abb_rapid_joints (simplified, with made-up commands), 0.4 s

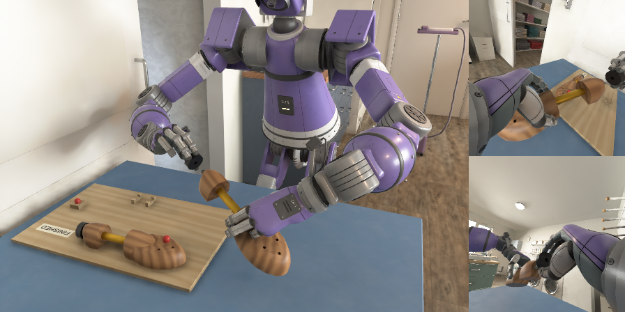R joints 61 46 -52 101 11 17 67, 543 -27 213, 33 87 -37, 48 18 86, 32, tips 15 23 124, 24 70 125, 6 70 125, -10 43 56. L joints 83 37 -50 61 108 -65 -4, 609 140 141, -32 -64 -70, -91 42 3, 55, tips 14 -11 124, 24 -80 125, 7 -82 125, -10 -43 55. Torso joints 441. Base. Camera 1166 415 559, -80 -43 -41, -47 88 -1
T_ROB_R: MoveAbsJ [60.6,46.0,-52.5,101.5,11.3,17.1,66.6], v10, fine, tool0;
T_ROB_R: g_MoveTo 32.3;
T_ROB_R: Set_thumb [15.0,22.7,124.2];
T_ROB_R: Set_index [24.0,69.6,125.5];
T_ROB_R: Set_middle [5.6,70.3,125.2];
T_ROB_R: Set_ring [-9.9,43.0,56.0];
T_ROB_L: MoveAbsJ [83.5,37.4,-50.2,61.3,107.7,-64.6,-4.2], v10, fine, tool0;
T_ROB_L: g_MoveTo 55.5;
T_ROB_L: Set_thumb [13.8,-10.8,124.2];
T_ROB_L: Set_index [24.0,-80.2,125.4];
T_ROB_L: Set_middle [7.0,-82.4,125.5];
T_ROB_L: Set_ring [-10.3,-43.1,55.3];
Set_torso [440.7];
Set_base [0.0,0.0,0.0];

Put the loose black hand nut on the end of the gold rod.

T_ROB_R: MoveAbsJ [74.5,40.3,-59.1,79.8,-12.0,54.1,53.8], v300, fine, tool0;
T_ROB_R: g_MoveTo 17.3;
T_ROB_R: Set_thumb [17.0,41.5,119.9];
T_ROB_R: Set_index [22.8,60.1,123.4];
T_ROB_R: Set_middle [5.4,61.6,122.8];
T_ROB_R: Set_ring [-9.9,43.1,56.0];
T_ROB_L: MoveAbsJ [83.4,37.4,-50.2,61.2,107.9,-64.7,-4.3], v10, fine, tool0;
T_ROB_L: g_MoveTo 40.7;
T_ROB_L: Set_thumb [21.2,-66.7,102.3];
T_ROB_L: Set_index [20.4,-48.2,117.3];
T_ROB_L: Set_middle [5.6,-54.2,116.9];
